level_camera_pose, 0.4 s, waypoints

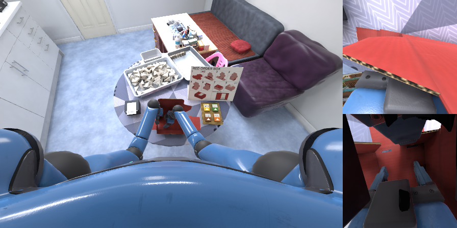R -50 878 393, -42 91 1, 3 0 100, 74. L -109 823 418, 1 99 14, 100 0 -3, 0. Base. Head 0 62. Camera 897, 0 88 47, 100 0 0
R487719348458591501503500600074 L473706355501599514600500497000 B500500500 E500500

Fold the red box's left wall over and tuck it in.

R500704346477597501503499600082 L473707355501599514600500497000 E497500
